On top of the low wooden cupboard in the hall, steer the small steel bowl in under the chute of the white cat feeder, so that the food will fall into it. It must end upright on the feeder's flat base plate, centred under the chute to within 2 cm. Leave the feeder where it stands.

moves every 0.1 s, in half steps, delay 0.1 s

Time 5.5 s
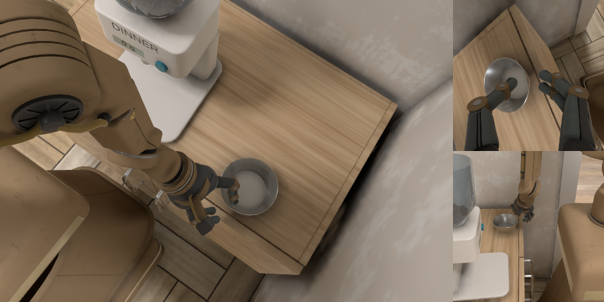C572 R511660274554582479423537448021t500482620i510518622m490518622e471561282

R501500502
Rt500498500i500501500m500501500
R496500505t500501500
R492500513i500499500m500499500
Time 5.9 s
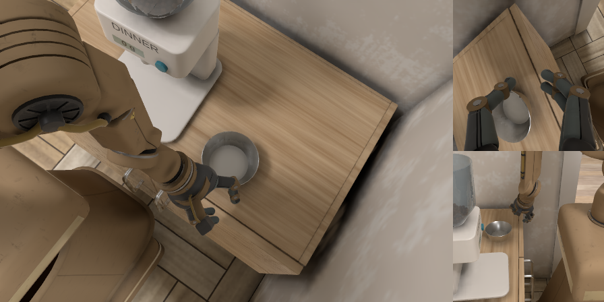C572 R510660275554582479423538448032t500476622i510523623m490523623e471561282

R482500530
R471500546
R477514546
R494536536t500509497i500493498m500493498
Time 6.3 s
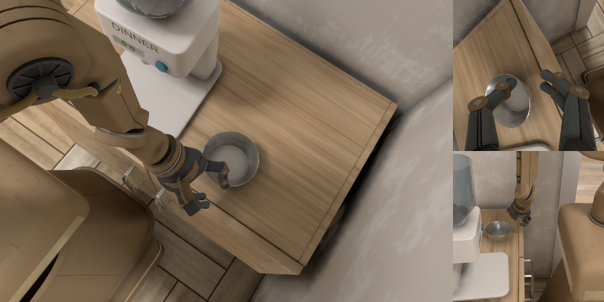C572 R506660282554581479423538448030t500478622i510522623m490522623e468561288

R510544517t500502500i500498500m500498500
R520540500t500503501i500496501m500496501
R521532495t500501502i500497501m500497501
R515522494t500498501
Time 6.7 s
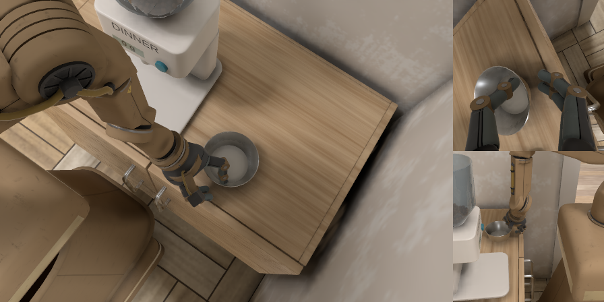C572 R508670285554582479423537448022t500481622i510518623m490518623e470571291

R509514496t500501500i500497500m500497500
Rt500511496i500492497m500492497
Rt500523489i500484493m500484493
Rt500525487i500482492m500482492
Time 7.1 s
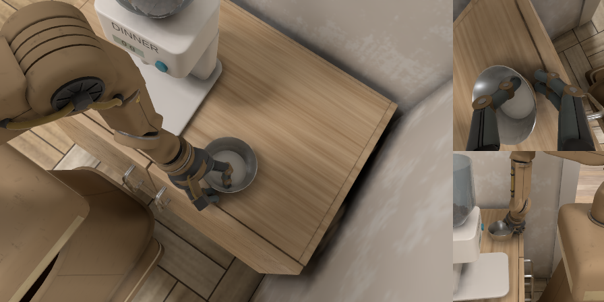C572 R510671284554582479423538448005t500490619i510510621m490511621e471573291

Rt500518491i500486494m500484493
Rt500511495i500489496m500486494
R503496500
R503488500t500512494i500488495m500486494
